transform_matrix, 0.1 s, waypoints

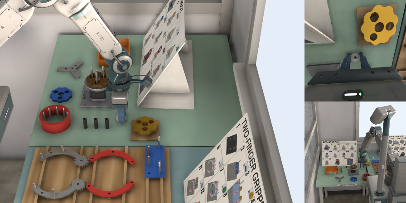R 516 217 8, 1 0 -100, 1 -100 0, 28. Base. Camera 631 -1023 1104, -1 77 -64, 100 1 0
matrix: 1.000 0.009 0.010 0.516 0.009 -1.000 -0.003 0.217 0.010 0.003 -1.000 0.008; gripper: 0.028
base: 0.000 0.000 0.000

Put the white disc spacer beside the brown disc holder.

matrix: 1.000 0.012 0.011 0.516 0.012 -1.000 -0.003 0.217 0.011 0.003 -1.000 0.008; gripper: 0.040
base: 0.000 0.000 -0.001
